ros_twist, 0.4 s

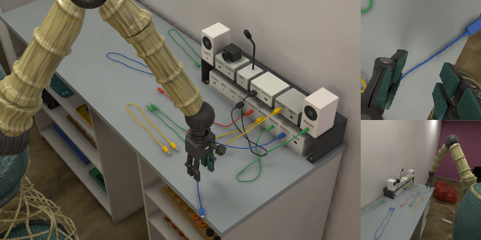R 522 -560 939, 1 2 -100, -100 -1 -1, 46. Base. Camera -214 -1402 2202, 45 57 -68, 76 -65 -4

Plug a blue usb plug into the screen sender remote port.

twist: {linear: {x: -0.034, y: -0.044, z: 0.009}, angular: {x: -0.05, y: 0.01, z: -1.01}}
gripper: {position: 0.046}
cmd_vel: {linear: {x: 0.000, y: 0.000}, angular: {z: 0.000}}
